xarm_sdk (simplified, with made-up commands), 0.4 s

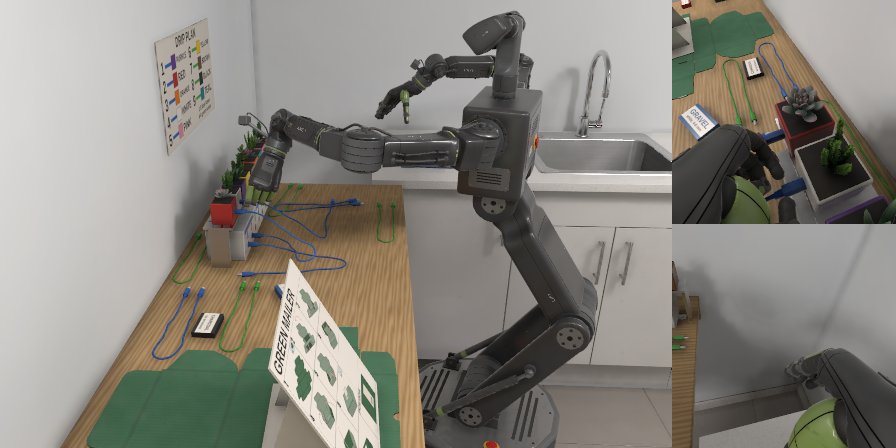R 430 -299 199, 11 41 -91, 96 -27 0, 96, tips 15 -12 123, 21 106 124, 4 106 125, -13 107 122, -28 104 102. L 580 418 139, 47 -4 -88, 31 -93 20, 9, tips 17 -30 106, 17 -65 108, 7 -44 74, -10 -41 66, -21 -39 59. Base. Camera -237 1729 764, 36 -84 -41, -92 -39 -1
right.set_servo_cartesian([429.5, -298.5, 198.8, 180.0, -25.2, 74.4])
right.set_gripper_position(850)
right.move_thumb(14.9, -12.1, 123.0)
right.move_index(21.1, 105.7, 124.2)
right.move_middle(4.0, 106.3, 125.3)
right.move_ring(-12.5, 106.7, 121.6)
right.move_little(-28.1, 104.4, 102.2)
left.set_servo_cartesian([579.6, 418.1, 138.7, 167.1, -24.9, 24.2])
left.set_gripper_position(82)
left.move_thumb(17.2, -30.0, 106.4)
left.move_index(17.5, -64.8, 107.9)
left.move_middle(6.6, -43.9, 73.8)
left.move_ring(-9.6, -40.6, 65.8)
left.move_little(-21.1, -39.2, 59.2)
base.move(0.0, 0.0, 0.0)

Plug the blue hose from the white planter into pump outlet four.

right.set_servo_cartesian([430.4, -298.8, 198.4, 180.0, -25.2, 74.4])
right.move_thumb(14.9, -12.0, 123.1)
right.move_index(21.1, 105.6, 124.2)
left.set_servo_cartesian([565.4, 413.0, 144.9, 167.6, -25.2, 21.9])
left.move_thumb(16.5, -30.0, 106.3)
left.move_index(17.5, -64.5, 107.8)
left.move_middle(6.6, -44.0, 74.0)
left.move_ring(-9.6, -39.9, 65.8)
left.move_little(-20.8, -39.2, 59.3)
base.move(0.1, 0.1, 0.0)
